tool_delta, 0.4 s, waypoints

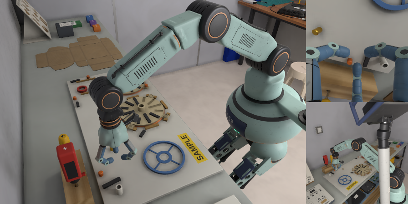R -119 610 512, 3 100 -1, 25 -1 -97, 30, tips 0 -23 133, 20 11 133, -20 12 133. Base. Camera 678, 0 60 80, 100 0 0

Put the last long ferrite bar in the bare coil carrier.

R480555500501497465499t500500500i500500500m500500500 B500500500
